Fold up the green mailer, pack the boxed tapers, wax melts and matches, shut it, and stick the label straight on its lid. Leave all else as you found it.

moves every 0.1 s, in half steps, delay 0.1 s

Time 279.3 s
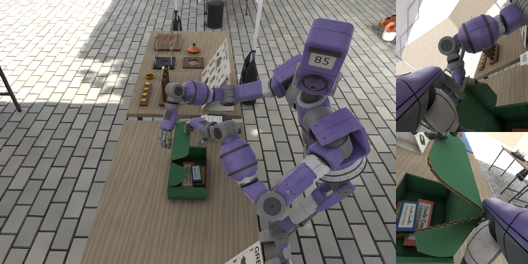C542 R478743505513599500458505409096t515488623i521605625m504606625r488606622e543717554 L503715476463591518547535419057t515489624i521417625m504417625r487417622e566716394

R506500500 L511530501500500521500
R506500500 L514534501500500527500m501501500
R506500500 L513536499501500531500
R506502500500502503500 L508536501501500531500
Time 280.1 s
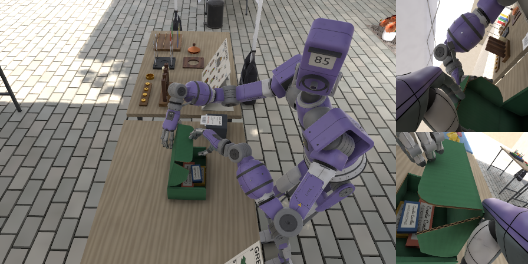C542 R480744505511599500457504410096t515488623i521605625m504606625r488606622e545719556 L506728476425564519525554420057t515490624i521418625m504416625r487417622e586734390

R506502500500498503500 L503534500499500530500
R506502500 L501522502499500517500
R503500500500500500500 L498510501i500498499m500502500
hold
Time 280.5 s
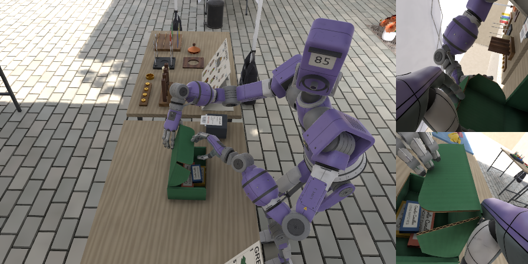C542 R481744505510599500458504409096t515488623i521605625m504606625r488606622e546720557 L506731476419555519519556419058t515490624i521417625m504417625r487417622e593739391

Li500499500
Li500501501
Lm501502501
hold
hold
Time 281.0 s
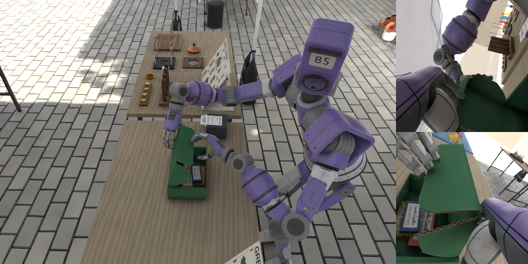C542 R481744505510599500458504409096t515488623i521605625m504606625r488606622e546720557 L506732476419555519519556419057t515490624i521417626m504417626r487417622e593739391

hold
hold
Lm500502499
hold
Li501500499
hold
hold
Li500499500
Lm500501500
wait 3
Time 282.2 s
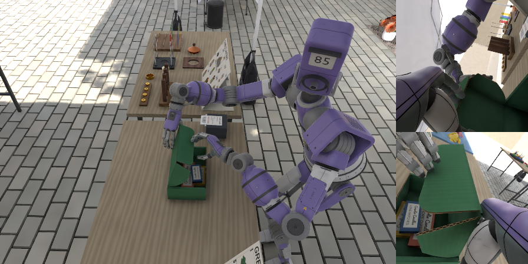C542 R481744505510599500458504409096t515488623i521605625m504606625r488606622e546720557 L506732476419555519519556419057t515490624i521417625m504417625r487417622e593739391

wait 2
R506502500500500503500 L508508501501500489500
R513504499500500506500 L515516502499498477500
R518506500501500507500 L520520504499498472500
R518508500501500507500 L520522501499500474500
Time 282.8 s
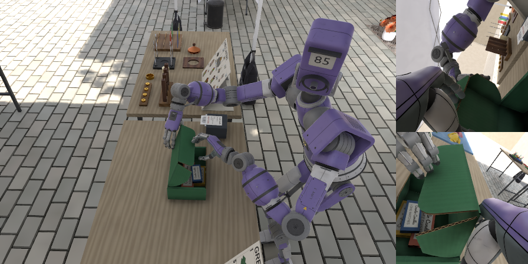C542 R483744505508600500458503410096t515488623i521605624m504606625r488606622e548722559 L508734477425564518526553419057t515490624i521417625m504417625r487417622e592738391

R516508500499500508500 L518528500500500484500
R516508500500500506500i501501500 L516530500499500493500
R510504499500498503500 L508522501
R504502499 L503510500
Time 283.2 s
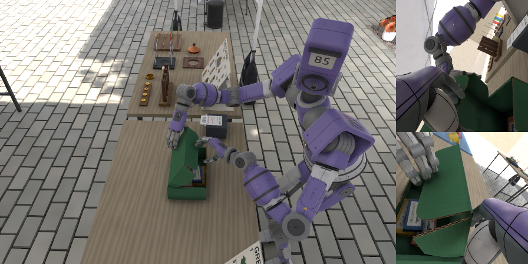C542 R486745505502600500457501410096t515488623i519607623m504606625r488606622e551725562 L513740477432571518531550419057t515490624i521417625m504417625r487417622e594738390

Ri503499501 L500504500500500500500
Ri504498501 Lm501501501
hold
Ri504498501
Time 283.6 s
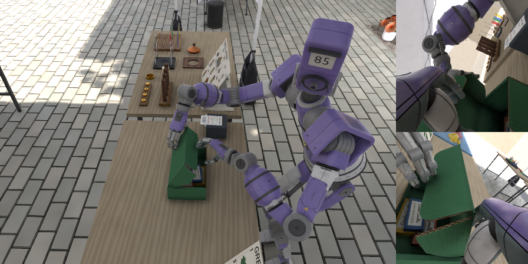C542 R486745505502600499457500410096t515488623i519607624m504606625r488606622e551725562 L513740477432571518531550419057t515490624i521417625m504418625r487417622e594739390

Ri504498501 L497500500
hold
Ri504498501 Lm500499500
hold
hold
